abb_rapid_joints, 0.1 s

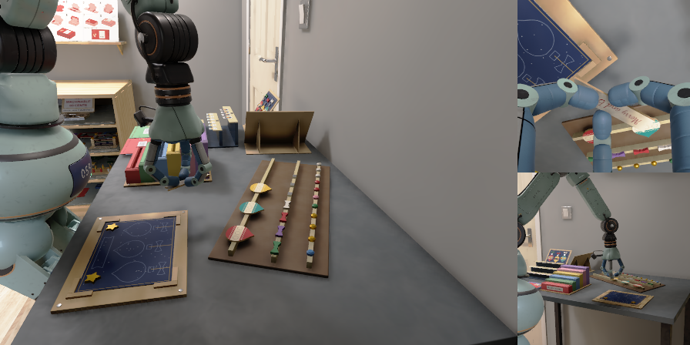R joints 40 25 116 10 29 -67, 319 -292 74, 3 -4 -100, 95 33 1, 14, tips 0 -14 131, 13 5 132, -15 7 132. Torso joints 257. Base. Camera 349 -848 336, 18 90 -40, 98 -19 2
MoveAbsJ [40.0,25.0,116.5,9.6,29.4,-66.9], vmax, fine, tool0;
g_MoveTo 13.9;
Set_thumb [0.0,-13.9,130.9];
Set_index [13.4,5.5,132.2];
Set_middle [-15.0,6.8,132.1];
Set_torso [256.8];
Set_base [0.0,0.0,0.0];

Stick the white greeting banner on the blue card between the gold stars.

MoveAbsJ [44.6,25.0,118.6,8.0,26.4,-89.2], vmax, fine, tool0;
g_MoveTo 0.6;
Set_thumb [0.0,-14.0,131.1];
Set_index [8.3,4.8,129.3];
Set_middle [-10.0,6.1,129.4];
Set_base [-0.2,-0.1,0.0];
